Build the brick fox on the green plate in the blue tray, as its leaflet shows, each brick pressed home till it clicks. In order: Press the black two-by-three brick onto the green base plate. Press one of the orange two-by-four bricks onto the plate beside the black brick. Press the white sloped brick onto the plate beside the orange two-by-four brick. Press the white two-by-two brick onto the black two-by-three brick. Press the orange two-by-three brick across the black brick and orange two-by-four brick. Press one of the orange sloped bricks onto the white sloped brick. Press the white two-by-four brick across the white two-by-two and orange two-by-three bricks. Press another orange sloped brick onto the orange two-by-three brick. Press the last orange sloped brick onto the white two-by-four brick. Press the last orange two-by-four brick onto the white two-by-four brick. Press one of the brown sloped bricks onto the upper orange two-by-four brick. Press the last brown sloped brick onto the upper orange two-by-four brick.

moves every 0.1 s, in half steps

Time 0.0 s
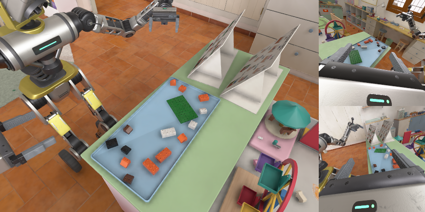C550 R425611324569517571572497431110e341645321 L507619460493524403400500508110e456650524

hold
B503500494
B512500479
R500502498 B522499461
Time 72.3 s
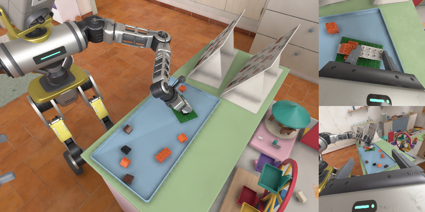C550 R412611304582517555556497417110e330646317 L535681400559576526541500409062e504632457

L500500500500500500518
hold
hold
hold
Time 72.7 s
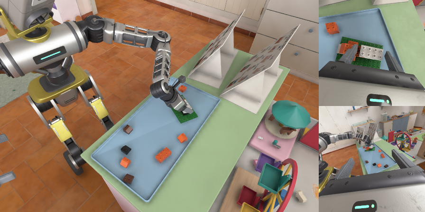C550 R412611304582517555556497417110e330646317 L535681400559576526541500409080e504632457

L500492498
L498466492e506480490
L496454472500498500500e508470468
L489470438502494498500e505466428
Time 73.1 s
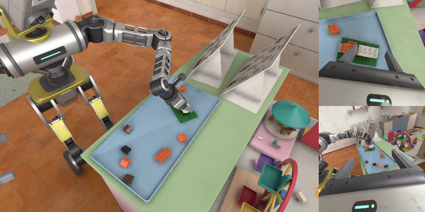C550 R412611304582517555556497417110e330646317 L534675396559576527542500409080e505628455

L485494412504492496500e499464398
L485506402502492494500e487478384
L487512404502492494500e475494392
L485522406502492496500
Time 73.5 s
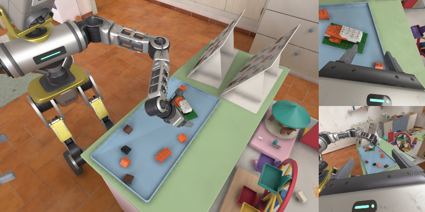C550 R412611304582517555556497417110e330646317 L531676375560573533547500412080e502624431

L485528416502494496500
L487534438
L494534462500498498500
L498528482
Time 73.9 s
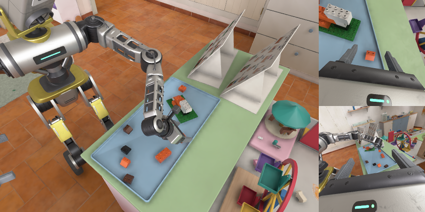C550 R412611304582517555556497417110e330646317 L529683363560572535550500414080e494628415

L500520494
L500514500
L500510502
L500504500
